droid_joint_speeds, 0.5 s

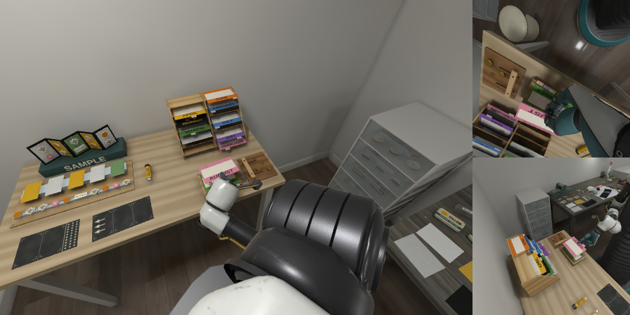R joints -20 13 123 -18 -76 -131, 337 -405 104, 72 -65 -23, -19 14 -97, 0, tips 15 40 124, 24 52 125, 6 53 124, -10 42 56, -22 42 51. Torso joints 459. Base. Head -55 48. Camera 35 -68 710, 39 -55 -74, -82 -58 0

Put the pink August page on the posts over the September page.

[-0.01, -0.01, -0.06, -0.02, 0.10, 0.07, 1.00, 0.000, 0.000, 0.000, 0.000, 0.000, 0.000, 0.000, 0.000, 0.000, 0.000, 0.000, 0.000, 0.000, 0.000, 0.000, 0.000, 0.000, 0.000, 0.000, 0.00, 0.00]
